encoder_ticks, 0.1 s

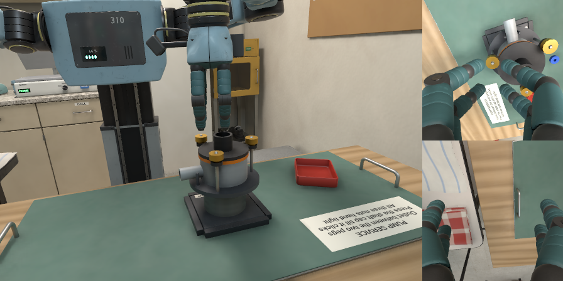R joints 111 54 -102 103 -77 93 138, 470 -234 243, 0 0 -100, 0 100 0, 112, tips 19 -66 131, 19 66 131, -19 66 131, -19 -66 131. L joints 101 39 -97 79 -82 92 -151, 553 216 215, 0 0 -100, -98 19 0, 19, tips 19 17 131, 19 -17 131, -19 -17 131, -19 17 131. Torso joints 744. Base. Camera 966 146 322, -93 15 -33, 17 98 -4
3313,2660,891,3218,1174,3103,3619,112,19,-66,131,19,66,131,-19,66,131,-19,-66,131,3198,2494,946,2947,1116,3091,326,19,19,17,131,19,-17,131,-19,-17,131,-19,17,131,744,0,0,2048

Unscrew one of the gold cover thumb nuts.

3313,2660,891,3218,1174,3103,3619,112,19,-66,131,19,66,131,-19,66,131,-19,-66,131,3169,2501,942,2955,1098,3064,195,8,19,14,131,19,-14,131,-19,-14,131,-19,14,131,744,0,0,2048
